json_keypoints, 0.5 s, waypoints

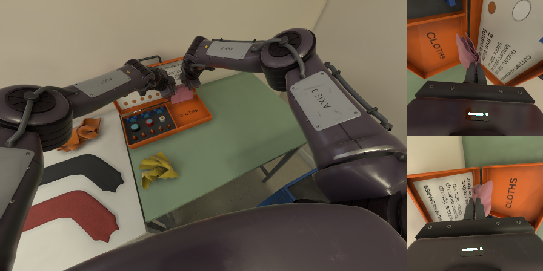R 783 -122 156, 56 11 -82, -81 -15 -57, 4. L 774 -54 153, 57 -41 -71, 81 14 57, 4. Base. Head -16 54. Camera 128 -21 640, 56 -16 -82, -27 -96 0
{"right": {"points": [715.2, -135.1, 254.1, 792.1, -120.6, 162.4, 773.1, -124.2, 148.9]}, "left": {"points": [705.9, -4.4, 238.5, 784.0, -52.2, 160.1, 764.5, -55.7, 146.4]}, "base": [0.0, 0.0, 0.000], "head": [-0.278, 0.949]}

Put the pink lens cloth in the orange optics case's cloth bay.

{"right": {"points": [722.9, -138.6, 231.0, 799.7, -124.2, 139.1, 781.1, -127.7, 126.0]}, "left": {"points": [714.4, -10.9, 216.5, 791.5, -57.6, 136.6, 775.0, -60.5, 125.0]}, "head": [-0.280, 0.949]}
